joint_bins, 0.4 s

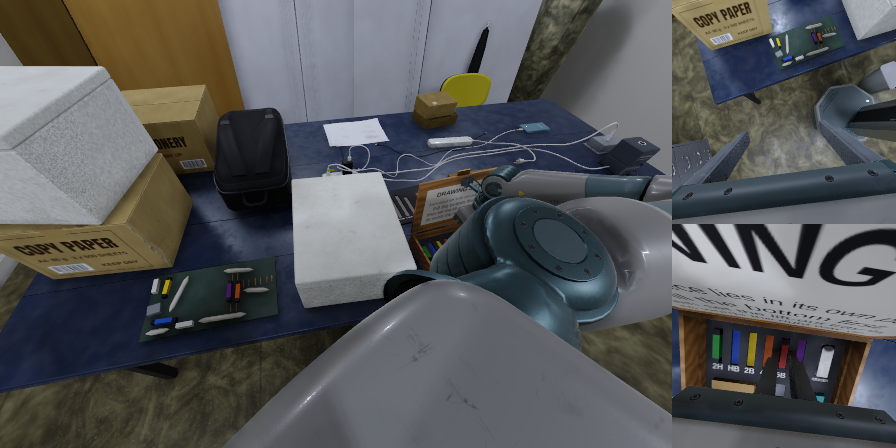R joints 97 125 -128 113 -108 63 -157, 142 -666 776, 0 0 -100, -48 -88 0, 17. L joints 108 94 -84 136 108 -90 -1, 373 414 1114, 21 -21 -95, -71 -70 0, 128. Torso joints 731. Base. Head -45 52. Camera 105 -53 1450, 44 -44 -78, -70 -71 0

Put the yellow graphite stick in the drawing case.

124 130 138 133 131 133 128 35 128 128 128 128 128 128 128 255 128 128 128 128 128 128
